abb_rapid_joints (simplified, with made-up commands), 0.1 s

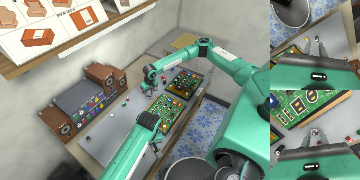R joints 86 34 -98 97 -95 80 -95, 597 -135 50, 0 0 -100, 36 93 0, 35. L joints 96 59 -90 142 -84 91 -138, 361 217 168, 0 0 -100, 66 75 0, 29. Torso joints 648. Base. Camera 199 467 867, 45 -52 -73, -78 -62 -4
T_ROB_R: MoveAbsJ [86.0,33.6,-97.5,96.7,-94.6,80.5,-94.9], v10, fine, tool0;
T_ROB_R: g_MoveTo 35.2;
T_ROB_L: MoveAbsJ [95.6,58.7,-89.8,141.8,-84.4,90.9,-137.9], v10, fine, tool0;
T_ROB_L: g_MoveTo 28.6;
Set_torso [648.4];
Set_base [0.0,0.0,0.0];

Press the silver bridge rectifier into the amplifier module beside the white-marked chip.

T_ROB_R: MoveAbsJ [85.6,33.5,-97.7,96.5,-94.9,80.2,-95.0], v20, fine, tool0;
T_ROB_R: g_MoveTo 42.2;
T_ROB_L: MoveAbsJ [95.5,58.7,-89.8,141.7,-84.4,90.9,-137.9], v10, fine, tool0;
